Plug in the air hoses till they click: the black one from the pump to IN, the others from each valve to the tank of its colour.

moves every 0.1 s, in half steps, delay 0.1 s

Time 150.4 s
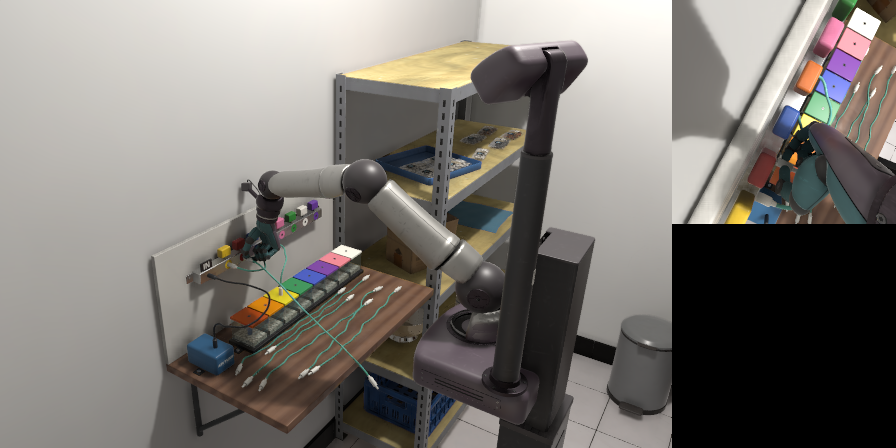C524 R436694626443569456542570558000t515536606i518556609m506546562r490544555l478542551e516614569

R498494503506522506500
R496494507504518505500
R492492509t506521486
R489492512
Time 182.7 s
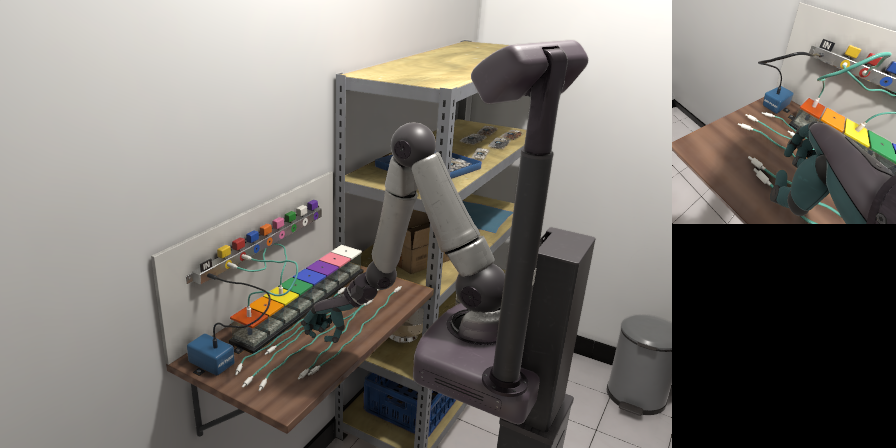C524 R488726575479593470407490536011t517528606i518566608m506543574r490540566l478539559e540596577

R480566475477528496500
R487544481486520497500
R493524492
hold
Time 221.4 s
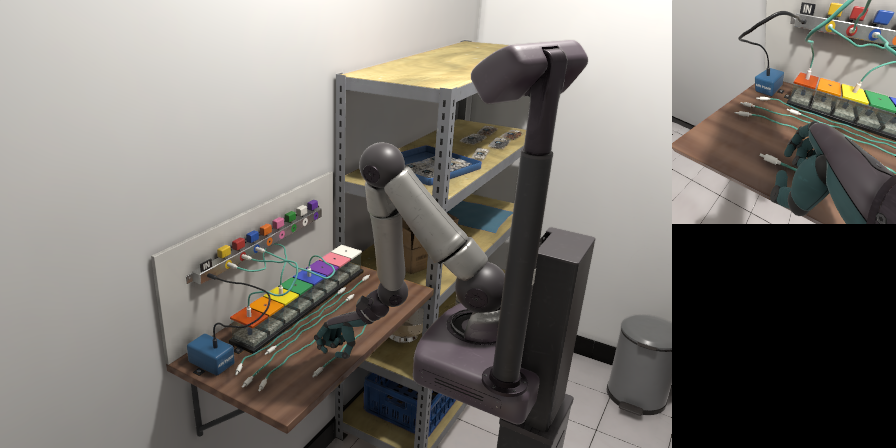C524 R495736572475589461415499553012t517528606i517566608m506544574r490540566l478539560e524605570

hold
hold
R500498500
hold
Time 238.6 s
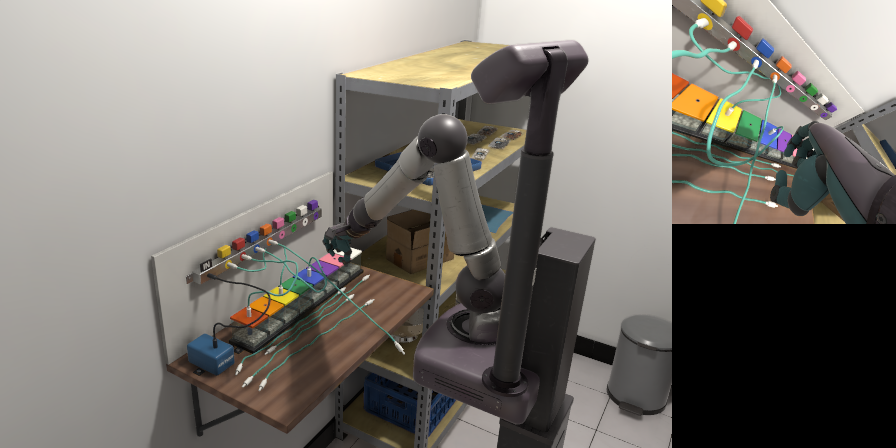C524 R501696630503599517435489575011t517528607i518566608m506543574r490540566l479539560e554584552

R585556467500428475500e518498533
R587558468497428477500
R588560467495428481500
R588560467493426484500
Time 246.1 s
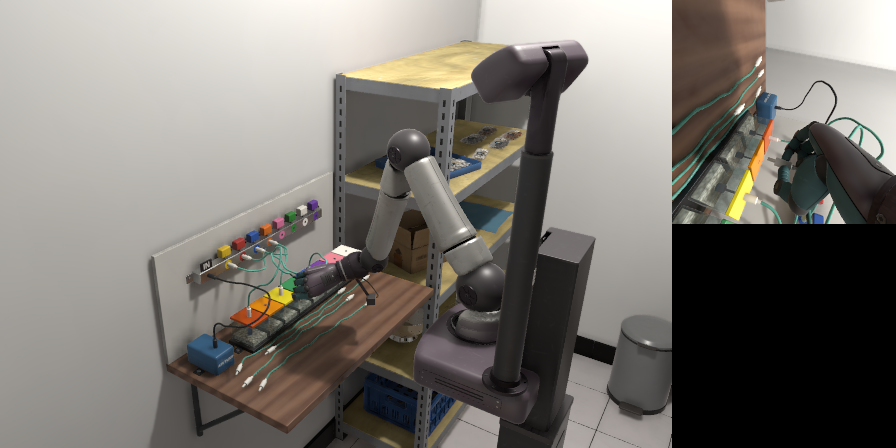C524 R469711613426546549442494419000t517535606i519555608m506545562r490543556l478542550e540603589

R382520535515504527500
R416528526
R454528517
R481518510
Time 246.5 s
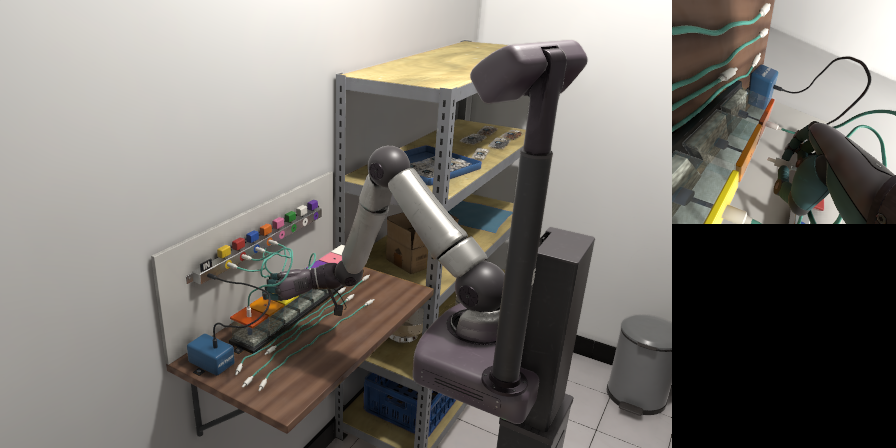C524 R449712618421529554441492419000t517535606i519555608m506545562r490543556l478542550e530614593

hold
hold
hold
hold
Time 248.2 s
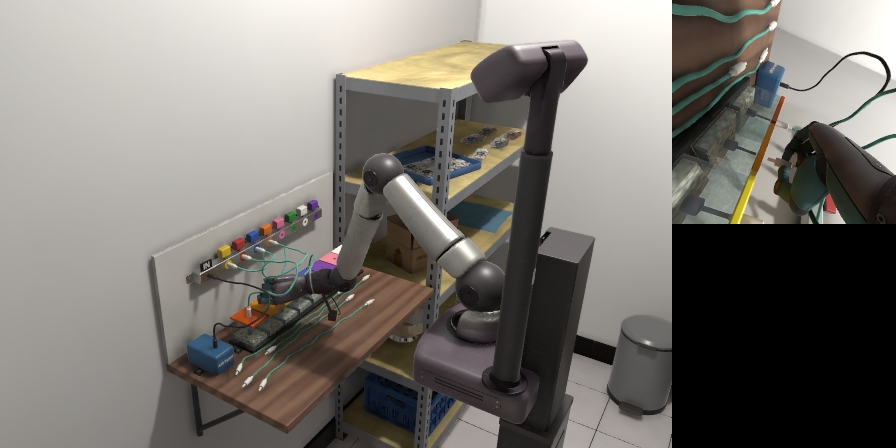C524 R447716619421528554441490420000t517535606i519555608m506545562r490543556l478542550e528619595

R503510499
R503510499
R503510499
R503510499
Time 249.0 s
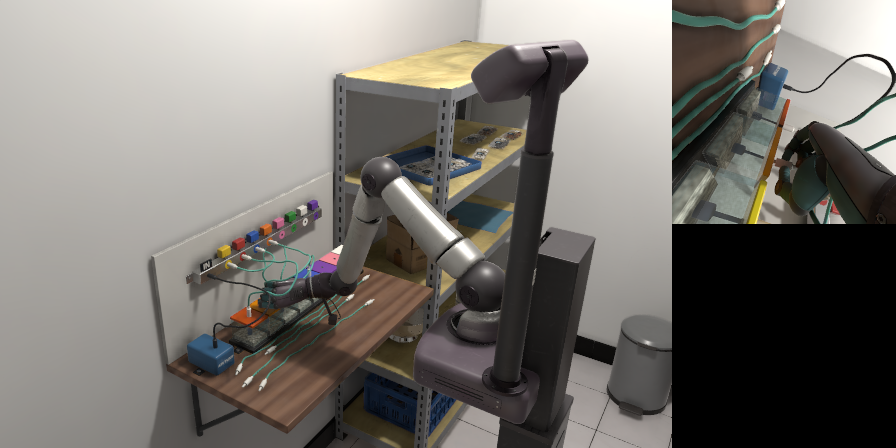C524 R447719619421529554441489420000t516536606i519555608m506545562r490543556l478542550e526621597

hold
hold
R501504503493500496500t504520488i504481487
R501506503486498492500t505521487i505480486
R501508503485498494500
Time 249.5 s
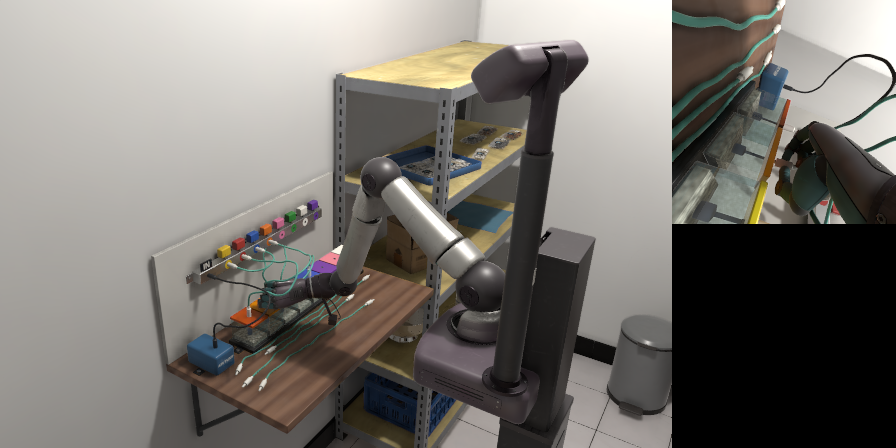C524 R447720619421529554441489420000t515536606i519555608m506545562r490543556l478542550e526621597

R503512502
R504516500
R506520501
R508522502
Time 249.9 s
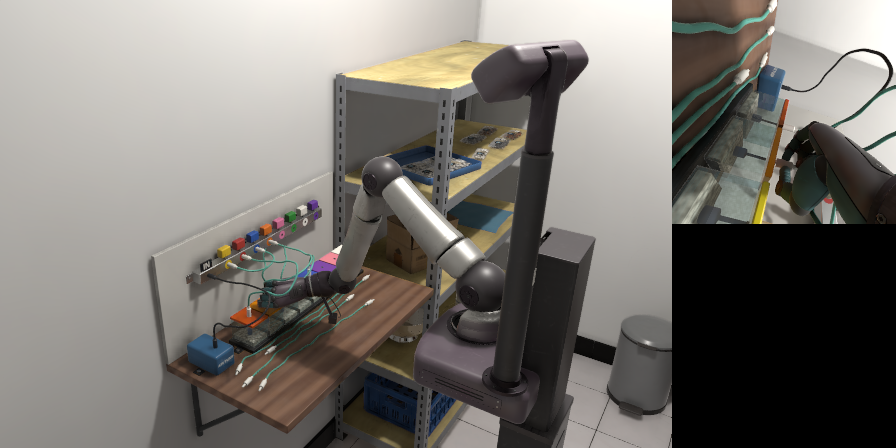C524 R447720619421534551442486420000t515536606i519555608m506545562r490543556l478542550e527621597

R508524502
hold
R508516502
hold
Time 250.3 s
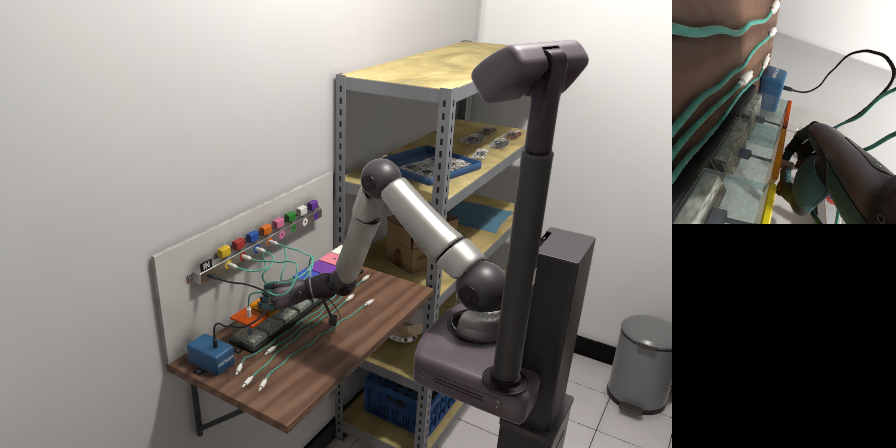C524 R447722619421534551442485420000t514536606i519556608m506545562r490543556l478542550e526623598

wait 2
R508504502
R508494502
R508492502
hold
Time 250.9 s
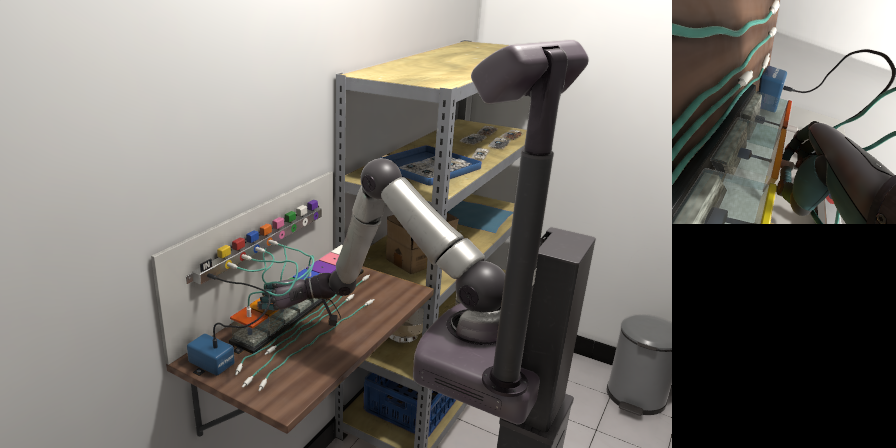C524 R447722619421535551442485420000t514536606i519556608m506545562r490543556l478542550e527622598

hold
hold
hold
Rl500500501
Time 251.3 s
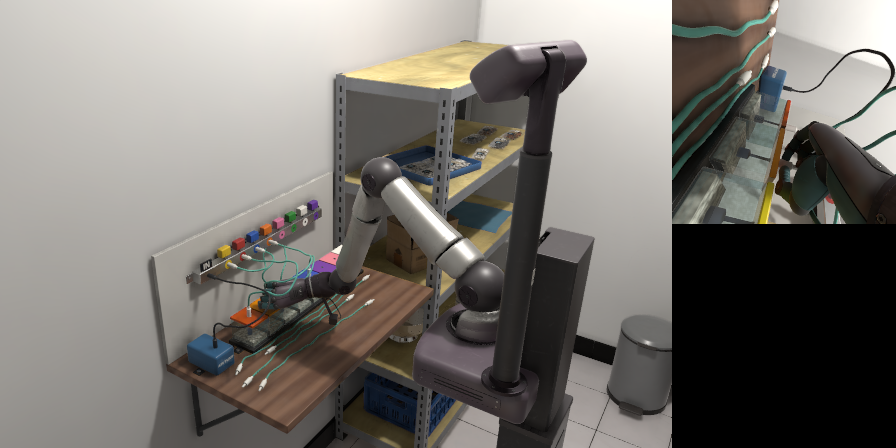C524 R447722620421535551442485420000t515536606i519555608m506545562r490543556l478542550e527622598

Rt504513499i502487498m500499503r500499502
R509498500t501491514i498512514m500499506r500499504l501497504
Rt500472517i496530516m500499510r500497507l500498505
R503500504t497468513i497537511m500501507r500498507l501498507
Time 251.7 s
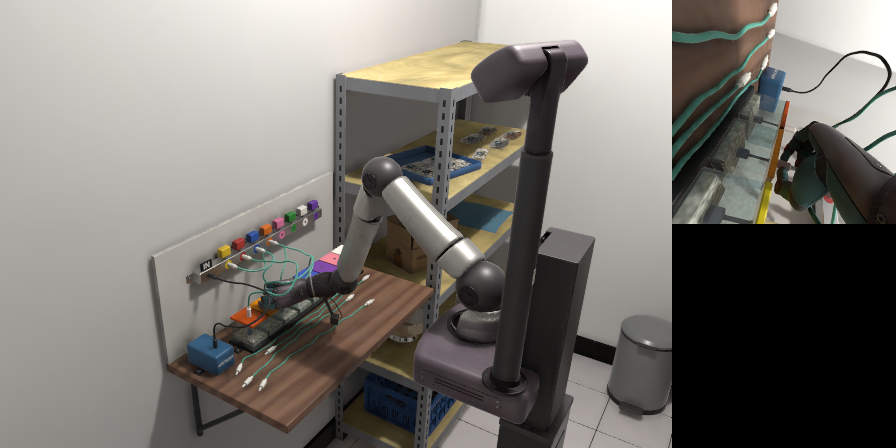C524 R448721619421535551442485420005t516533615i517561618m506544567r490542559l478540553e527621598

Rt500474505m500500506r500499505
Rt502484501i500510500l501500505
Rt503490500i500501500m500499502r500500502l500500503
Rt503493499r500500501
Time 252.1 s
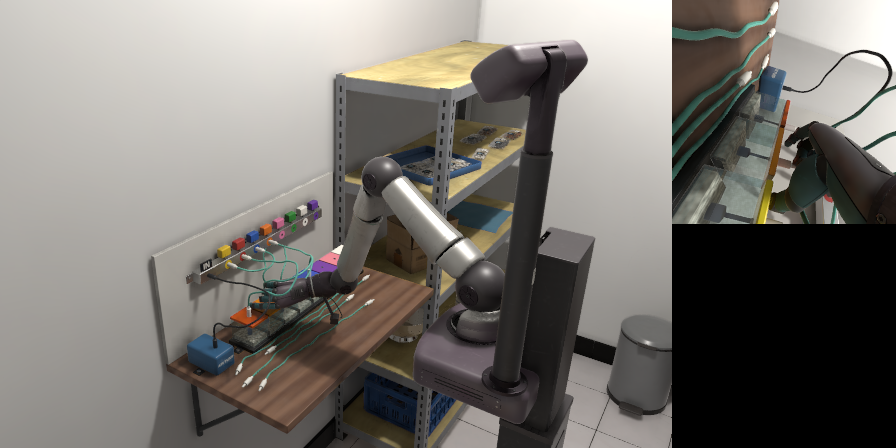C524 R448721620421535551442486420052t513502625i515593625m506544574r490540565l479539560e527621598

R503500499t503495499l500500501
R505498498
Rt504498500
R506496497
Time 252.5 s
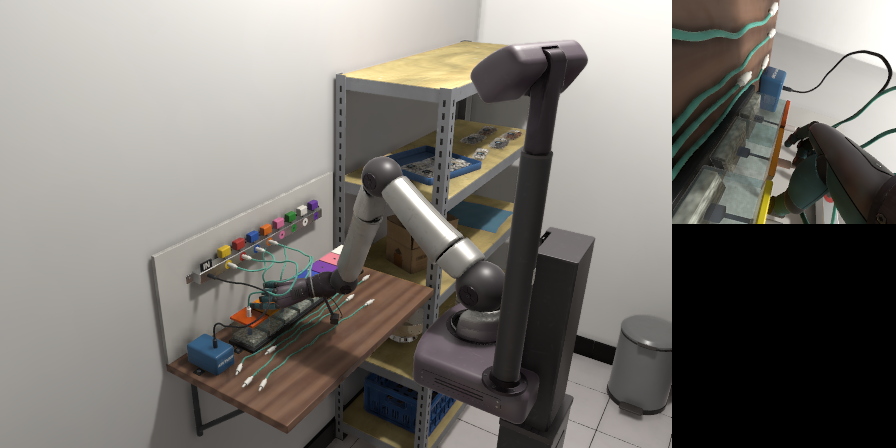C524 R448721620421535551442486420055t513498624i515593626m506544574r490540566l479539561e527621598

Rt504500500l500500499
R506496497t504501500
Rt504502500
R505494496
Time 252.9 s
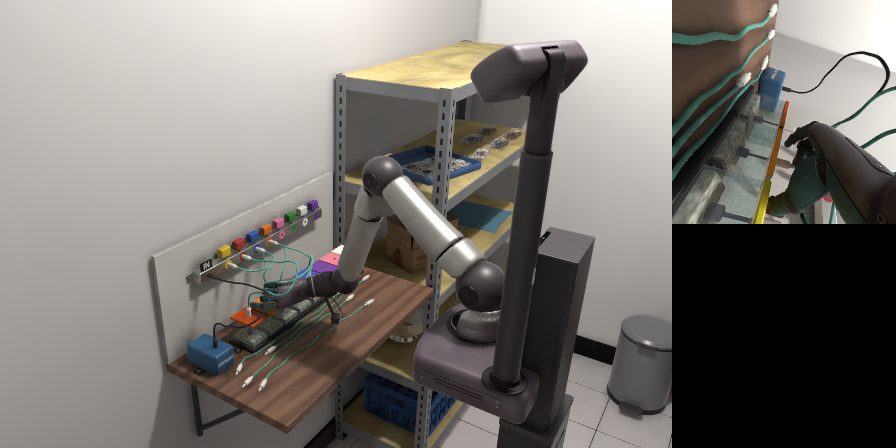C524 R449721619421535551442486420055t515498624i515593626m506544574r490540566l479539560e527621597

R505494496t504502501
R505494496t503502501
R510488494
R515482490497500498500
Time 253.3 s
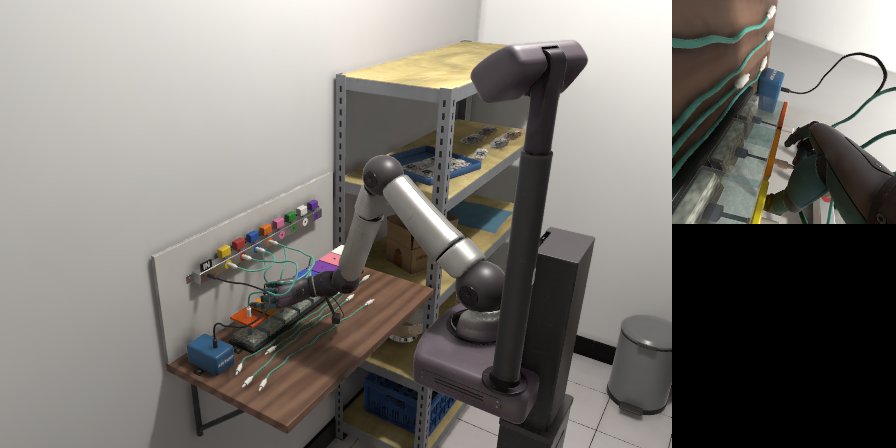C524 R449720619421535551442486420053t517500625i515593626m506544574r490540566l479539560e528620597

R520472488484496491500t501502500
R524466486472492484500t498501500
R524460486463490477500t497500500
R523458488458488469500
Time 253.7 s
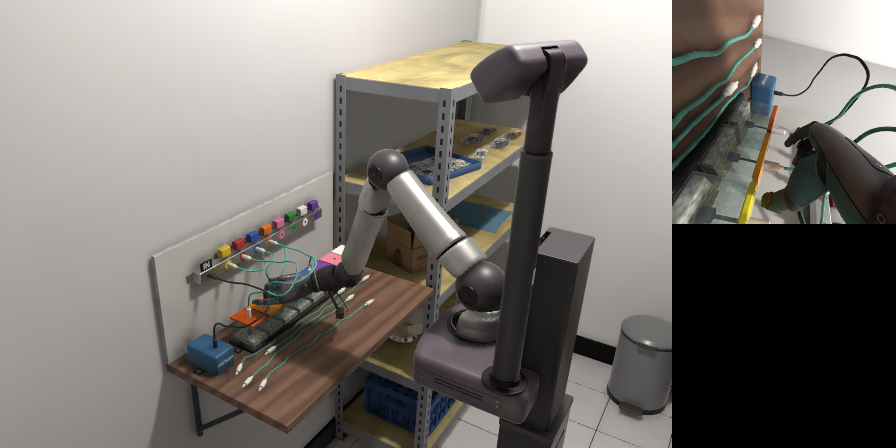C524 R452717617422542546443482420051t517502625i515593626m506544574r490540566l479539560e530616596

R520456488458490465500
R517452491461494462500
R518442489465500460500
R518428485470504456500l500500499
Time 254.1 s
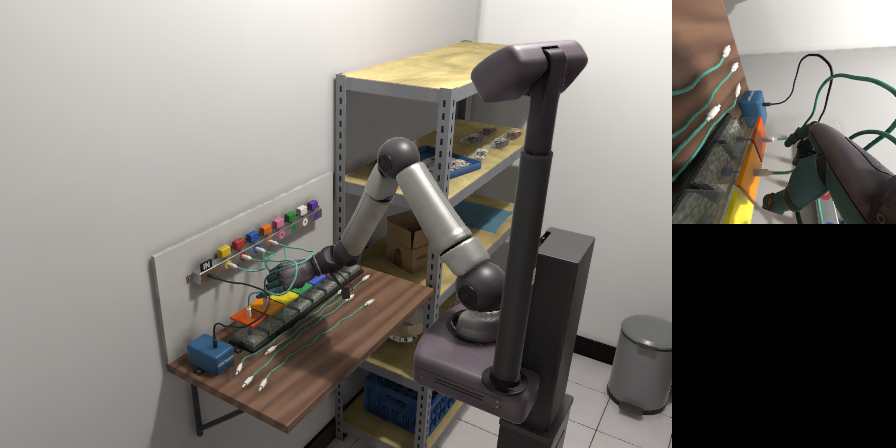C524 R455711614429564531443475422052t515501625i515593626m506544574r490540566l479539560e536608592

R517414482474510453500
R513406480476514452500
R513402482482518455500
R512402484485518462500
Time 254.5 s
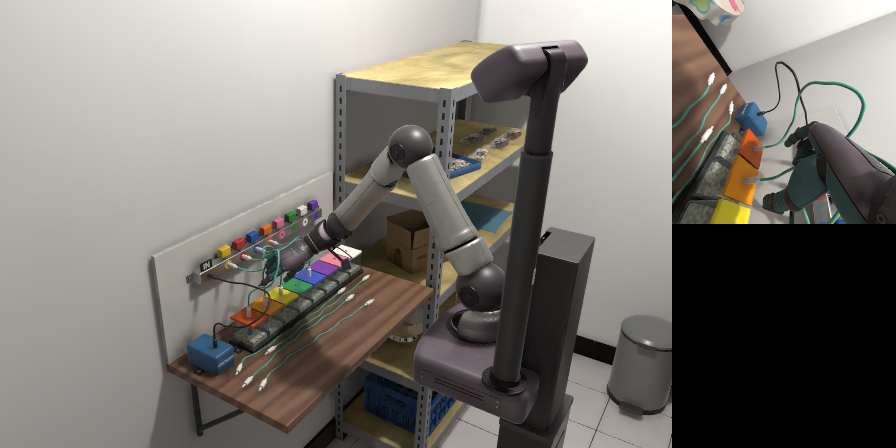C524 R458700611448582524434479427052t515501625i515592626m506544574r490540566l479539559e541597581

R512410486490514474500r499500500
R512422486
R510442490
Rr500501501
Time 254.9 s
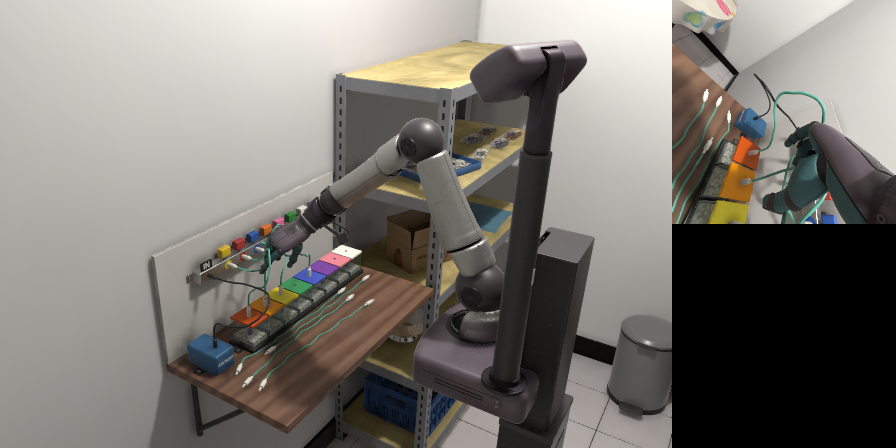C524 R459688610463590522427486433052t515501625i515592626m506544574r489540566l478539559e546591570

Rl501500501
hold
R503500499
hold
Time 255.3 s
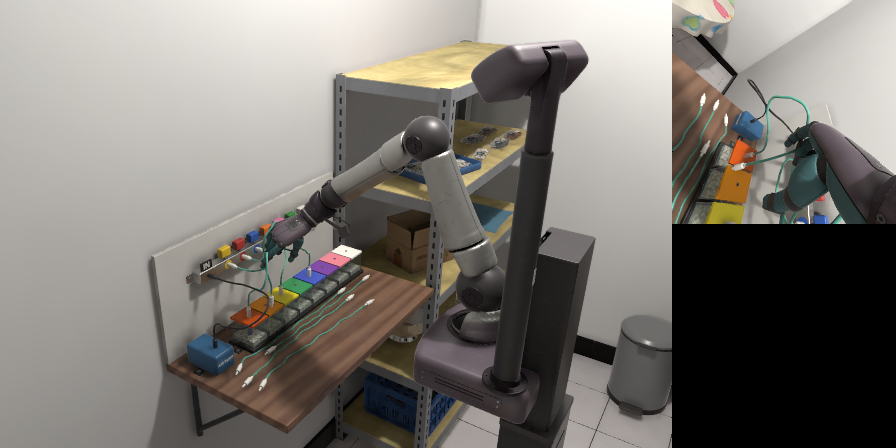C524 R460685609462590522427485434052t515501625i515592626m506544574r490540567l479539560e548589568

hold
hold
hold
R523500479t500502499i500496497
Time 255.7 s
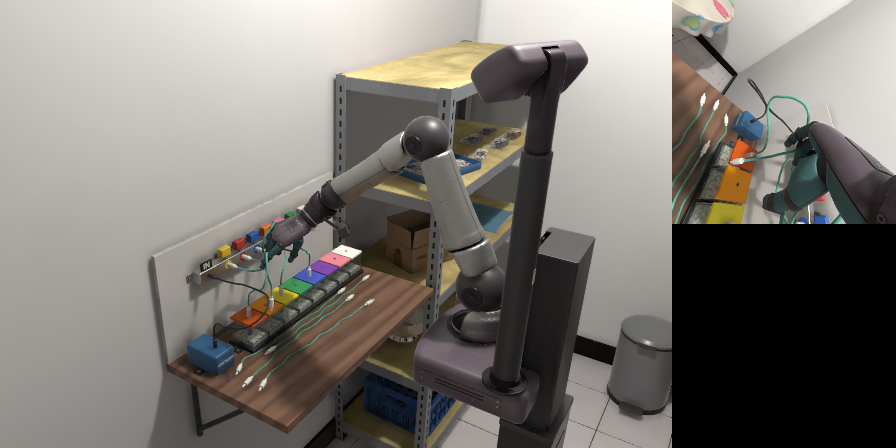C524 R460685609462590522427485434052t515501625i515592626m506544574r490541567l479539560e548589568

R547502457498502499500t500507494i500489487
R573504431488504498500t500511486i501487482
R592506414472506496500t500512484i501490486
R598510406456510493500t501510488i502491494
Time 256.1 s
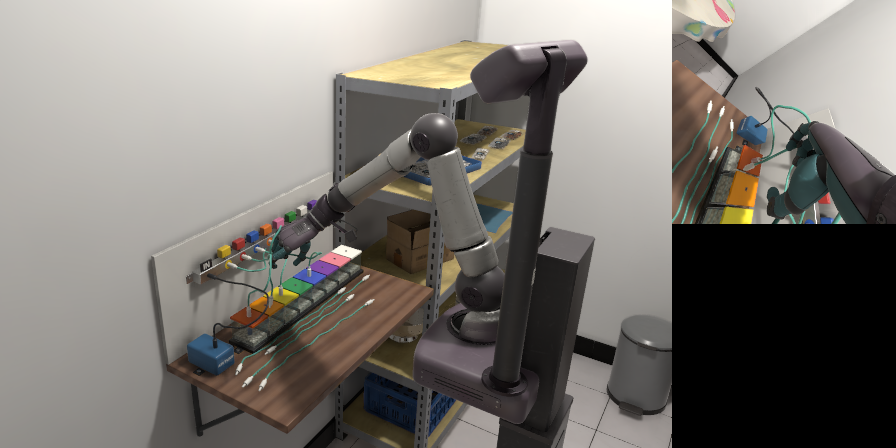C524 R467685603463591520426484435035t515511616i516579611m506544574r490541567l479539560e552587566

R600514403442512488500t501512494i501490499
R592528398435516484500
R578548394433516481500t501509499
R552572394435520477500t500499499i500498499r500500499l500500499
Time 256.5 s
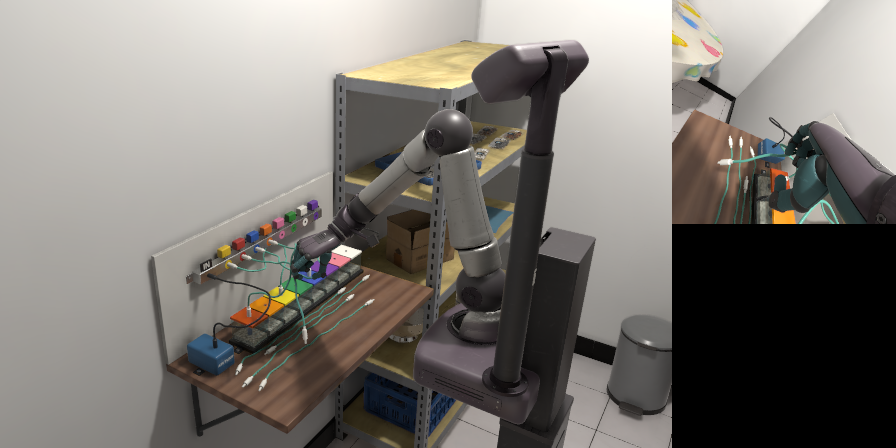C524 R481688587469595495421471447017t516524607i517568608m506544574r490541567l479539560e558584562

R528592397439522475500t500504498i501492497m500500498r500500497l500500498
R501608404447524472500t501500500i500498500m499500500r501500500l500500499
R482620414452528471500t501502500
R466626421460532469500t500501500i500499500m500500501r500500501
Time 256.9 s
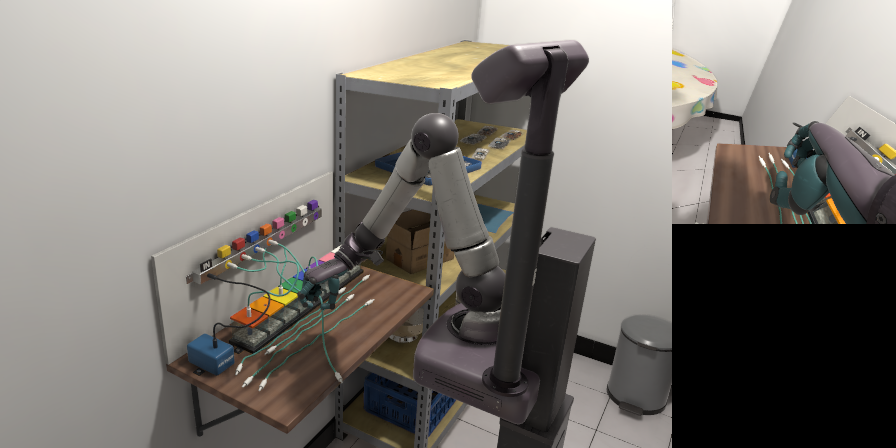C524 R486702571479592468412468466012t517527606i518564607m506543574r490540565l479539559e552587567

R458628424467538468500t500509497i501491496m501500497r500500498l500500498
R450626430476542466500t500501500i500501500m501500500r499500500l500500501
R442622440482546467500t500499501m500500501r500500501
R436608459486550467500r500500501
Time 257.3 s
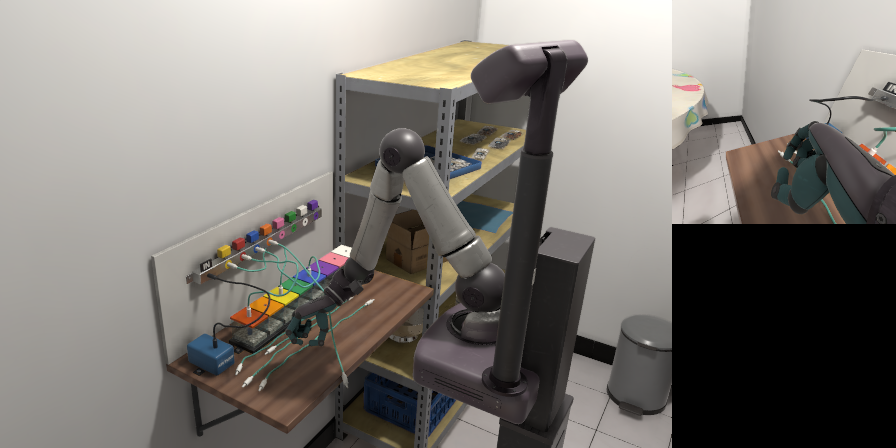C524 R479721559487589455403480489007t517531605i518562606m507543573r490540565l479539559e536597574

R429590479490552469500
R423564503494550474500
R421546522498542478500
R425530531501530487500
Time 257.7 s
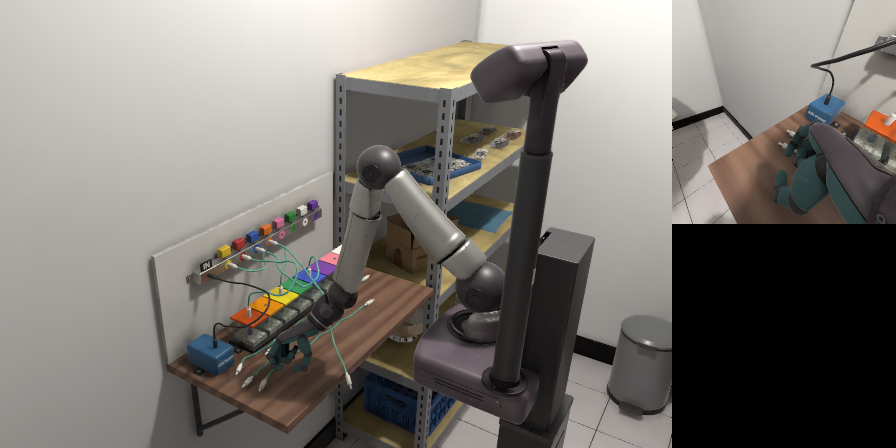C524 R468735556490588453401496515011t517528606i518566607m506543574r490540566l479539560e523607573

R434520532
R454510525
hold
R492500507
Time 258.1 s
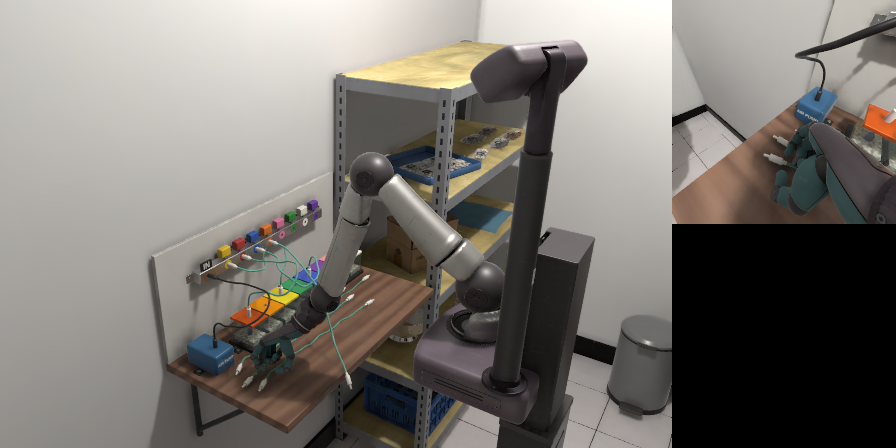C524 R458739560489588455403501525011t517528606i518566607m506543574r490540566l479539560e520611573

hold
hold
R492518489499500502500
R482536479499502502500
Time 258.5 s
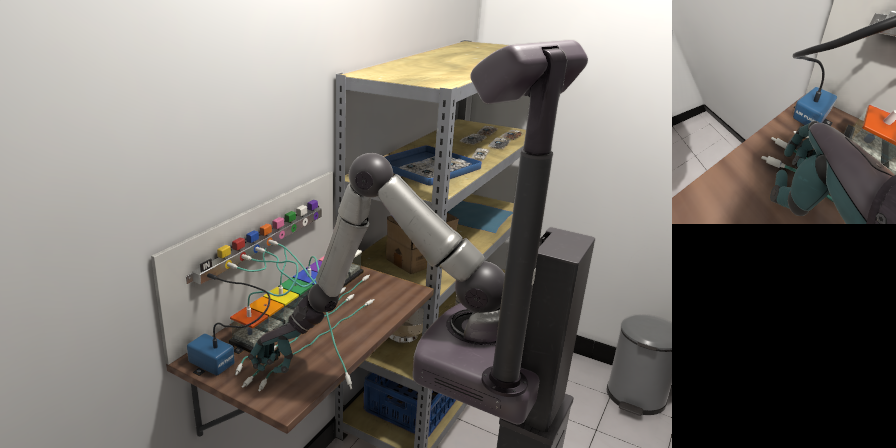C524 R457739560489589455403501525011t517528606i518566607m506543574r490540566l479539560e519611574

R481550476
R485552482
R493538492
hold
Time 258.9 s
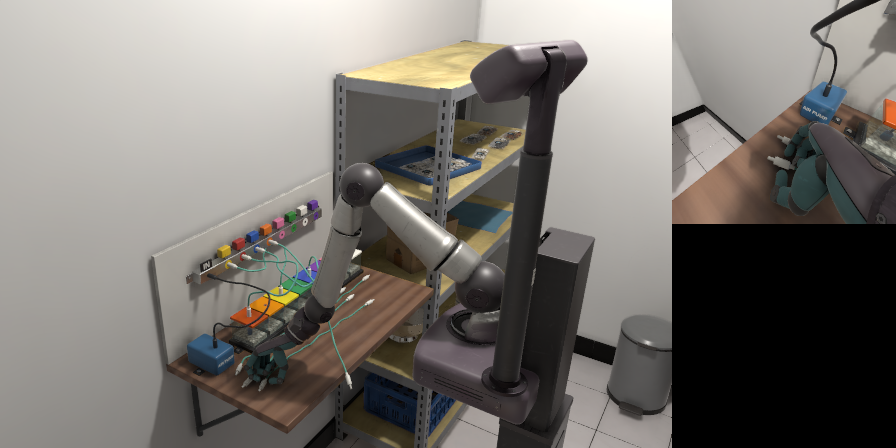C524 R454746557488588454403500526011t517528606i518566607m506543574r490540566l479539560e514617572

hold
R503504499i500500501
hold
hold
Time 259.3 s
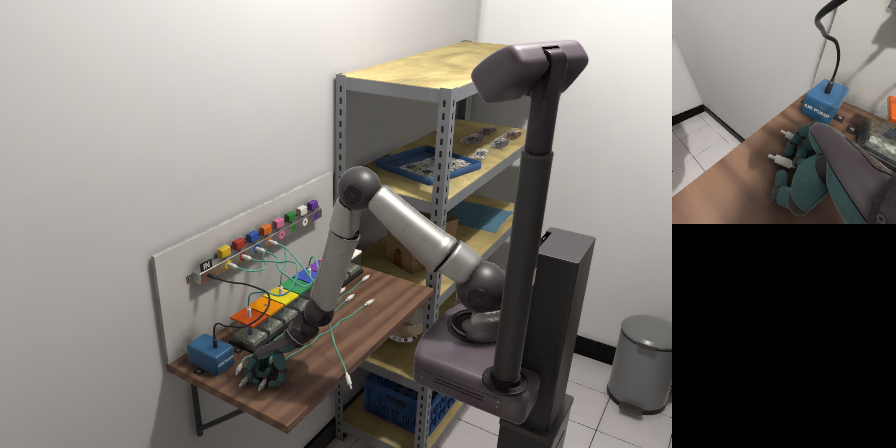C524 R454747557488588455403500526011t518528606i518565607m506543574r490540566l479539560e513619572

Rt499500501i499500501
hold
Ri499501501
hold
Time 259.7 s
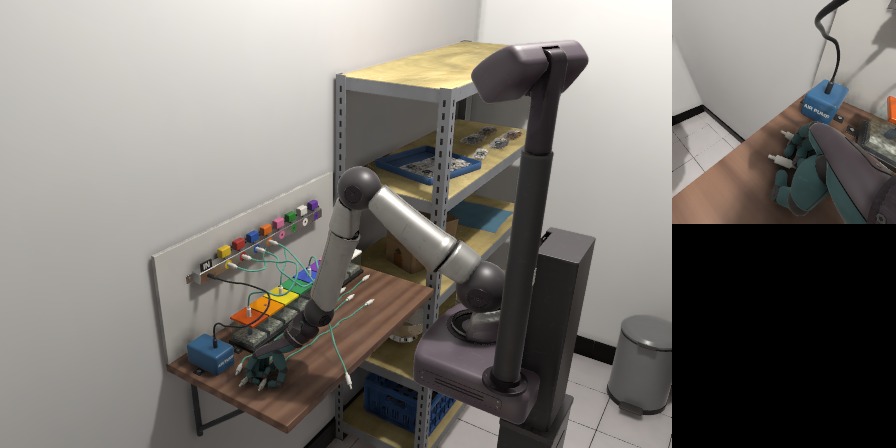C524 R454747557488588455403500526011t518529606i517565607m506543574r490540566l479539560e513619572

Rt499499501
Rt500505501i501495501
hold
hold
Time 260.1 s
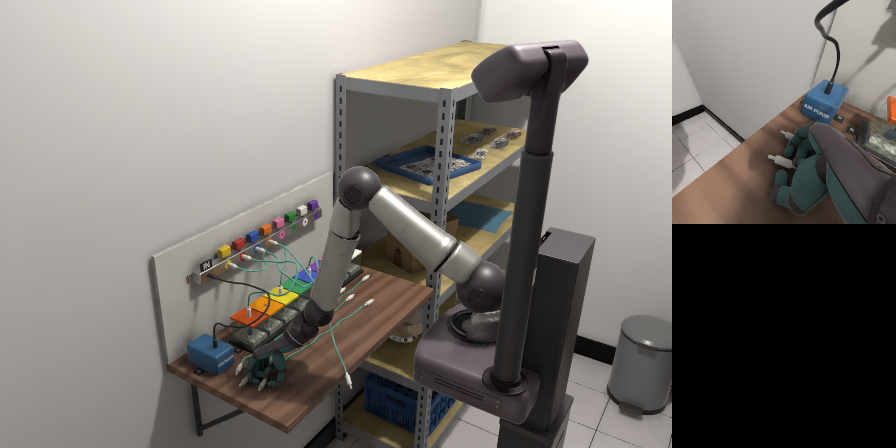C524 R454747557488588455403500526008t518530606i518563608m506543574r490540566l479539560e513619572

Ri500495500
Rt499502500i500495500
Rt499499500i500495500
Rt499498500i500499500
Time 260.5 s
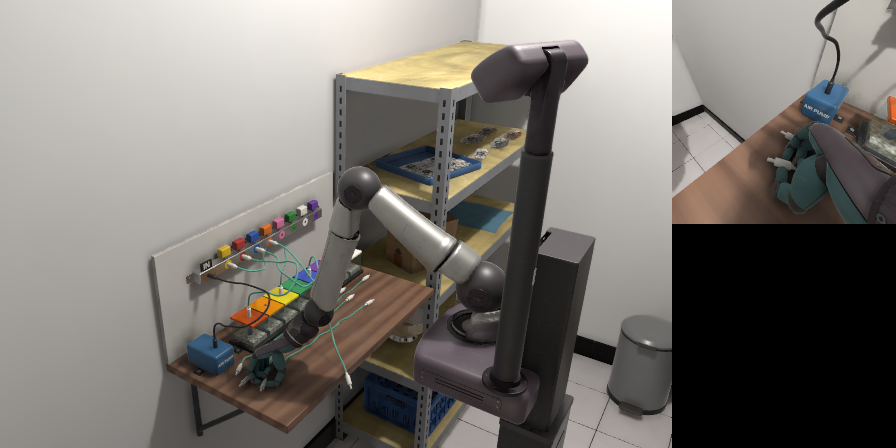C524 R454747557488588455403500526003t518533607i518558608m506543574r490540566l479539560e513619572

R505506498t500505497i501494497m500500499r500500499l500500499
Rt500512494i502489493m500500497r500500497l501500497
R505504498t501517491i503485490
Ri503486492m500500497r500500497l501501497
Rm500500497r500500497l501500497
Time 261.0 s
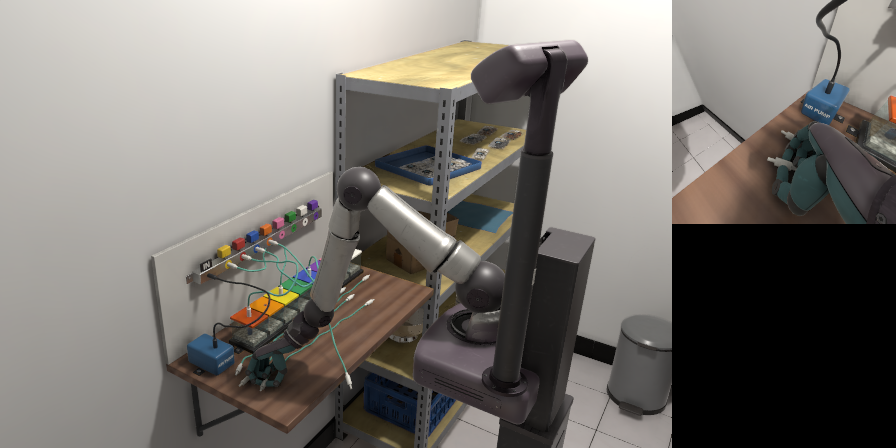C524 R454747557488588455403500526000t519535605i519556606m506543572r490540564l479539557e512619572

Rm500500497r500500497l500500498
Rm500500497r500500497l500500498
hold
Ri503485491m500500497r500501497l500501498
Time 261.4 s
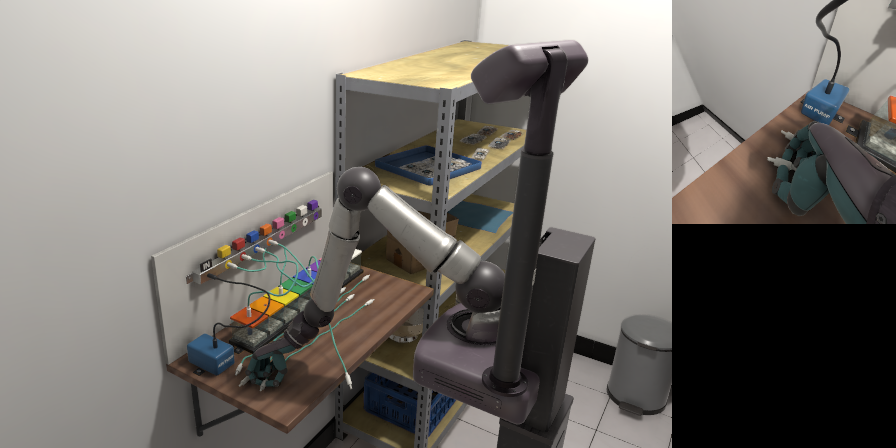C524 R454747557488588455403500526000t519535605i519556607m506543567r490540560l479540554e512619572

R505494498
R508478498m500500497l500501498e511482492
R518454496500506496500m500501498r499501498e526454478
R533426494507514488500t501512494i502488493m500501498e549420454
R550402493512524479500t500507497i501492496m500501498l500501499
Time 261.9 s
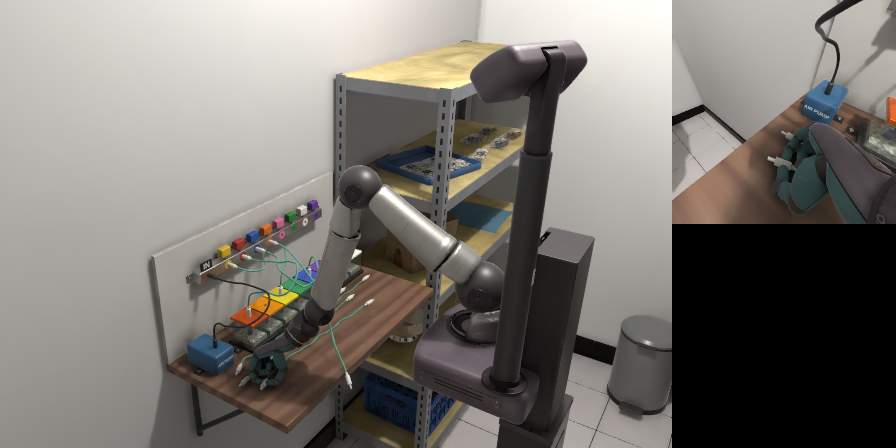C524 R454745557488588455404500526000t518535606i519556607m506544564r490541557l478541552e514617571

R560382495516532475500t500506497i501493496r500502499
R563370506518536471500t500508496i501492495
R556360518520540472500t501510494i502490494
R548356529519540474500t501512493i502489493
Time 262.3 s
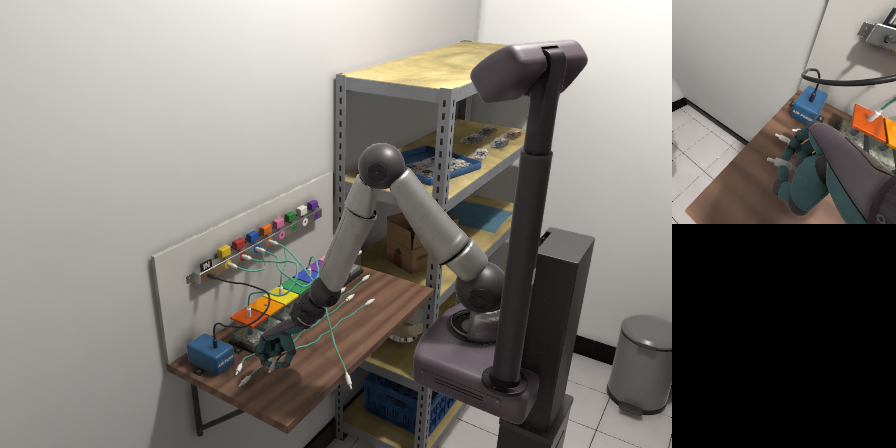C524 R462729556492592462409508540001t518535606i519556607m506545562r490543556l478542551e527600560

R538352539520540477500t502513492i503487492
R529352546519540479500t501515492i502486491
R524350550518542480500t502516491i501485490
R521350553516542484500t502517491i503484490
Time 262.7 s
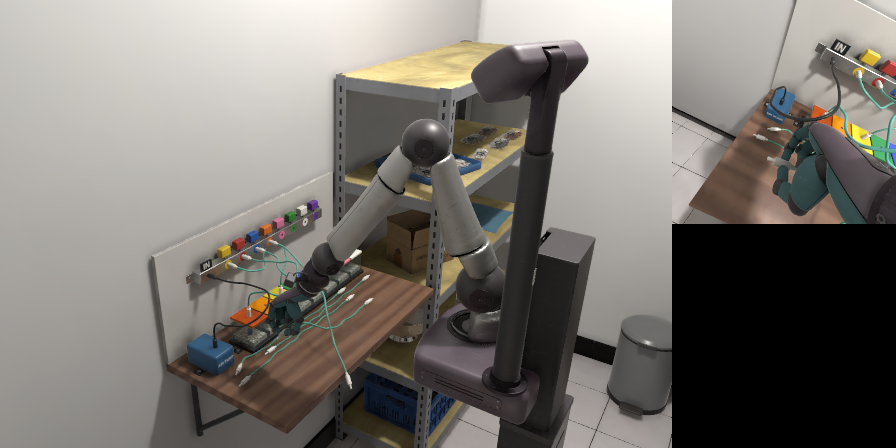C524 R468708562497596473421514559000t518535606i519555607m506545562r490543556l478542551e548586555

R521350553514542487500
R520350555515540490500
R520350555513540493500
R520352555510540494500
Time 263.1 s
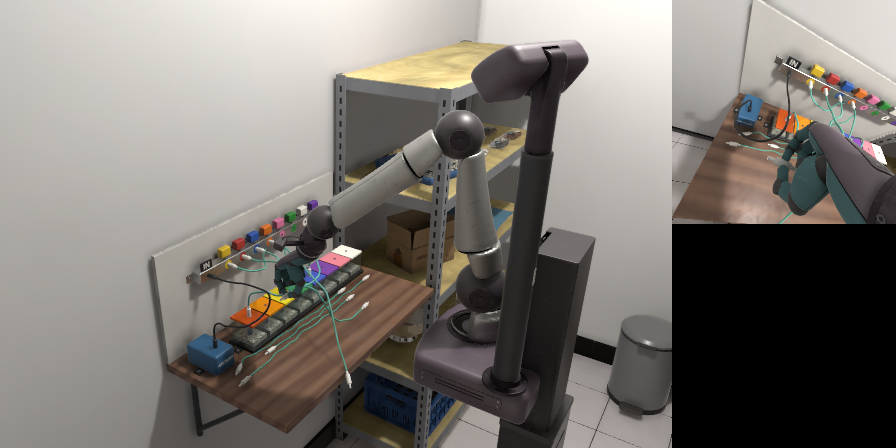C524 R471686570499598481436514576000t518535606i519555608m506545562r490543556l478542551e563581551

R522352556508542498500
R522352556504542500500
R523352557503542504500
R523354557500540504500
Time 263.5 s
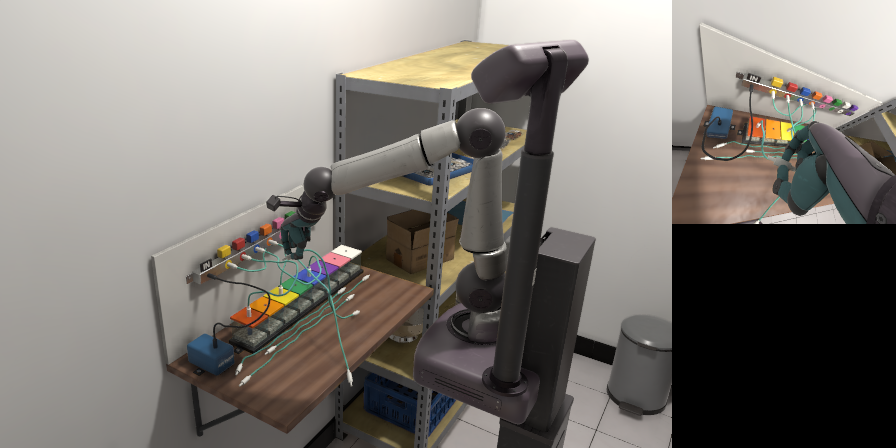C524 R473664578498599486454511588000t518535606i519555608m506545562r490543556l478542551e572580548

R522354558496540507500
R522354558495540509500
R522354558491542511500
R524356559488542514500t501513493i503487492
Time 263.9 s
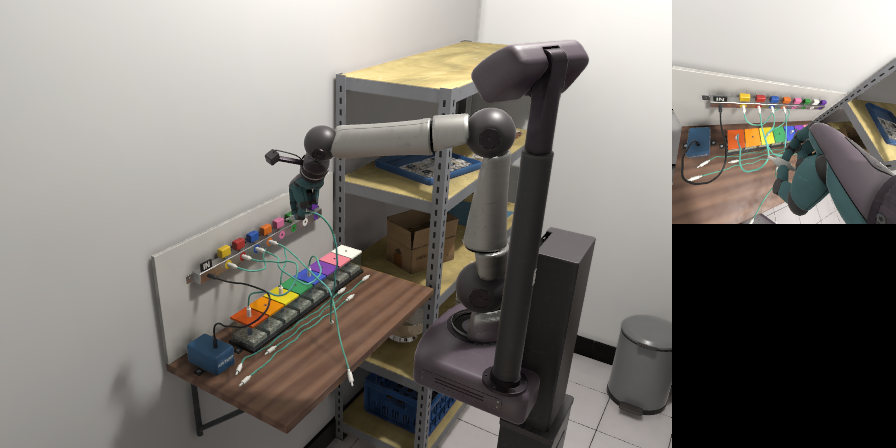C524 R476642587491599487474511596000t518535606i519555608m506545562r490543556l478542551e576580547

R524356559485542515500t500510495i502490494
R524372568481540514500t501511494i503488493
R523404586477540517500t501513493i503487492
R517458597474540518500t501515492i503485491
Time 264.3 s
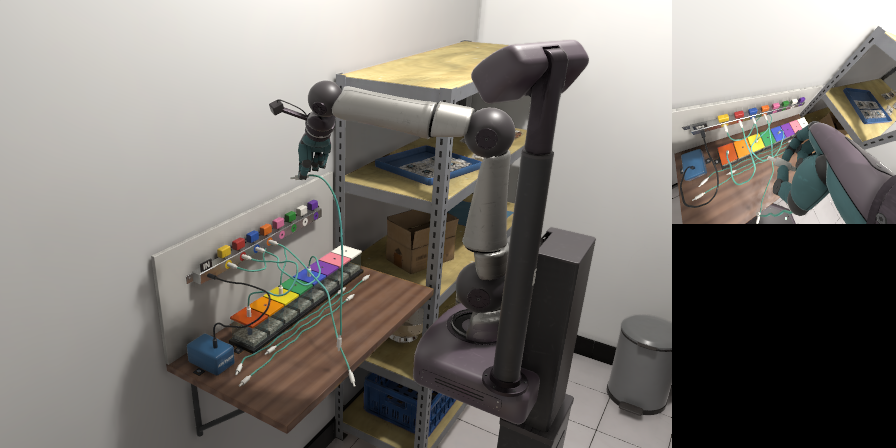C524 R479620596481597483494517598000t518535606i519555608m506545562r490543556l478542551e575580548

R511528595471540518500t502516490i504484489
R503582584470540517500t501515491i503485490
R501618572468540516500t500511494i502489493
R499630564465538517500t500507497i501492496
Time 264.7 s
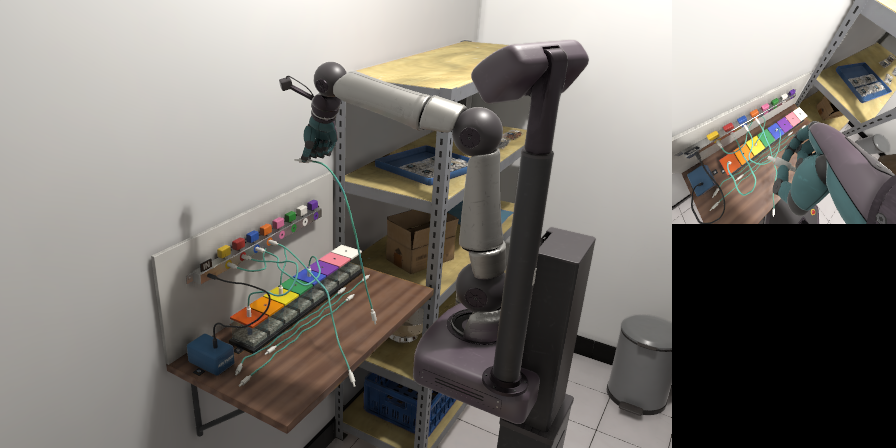C524 R479619609468591474512531594000t518535606i519555608m506545562r490543556l478542551e570580551

R499634559465538517500t501509495i501490494
R499630559463538516500t502511494i500489493
R498628561462536515500t502513493i501487492e458518554
R496624564460536514500t502515491i499487491e453522568
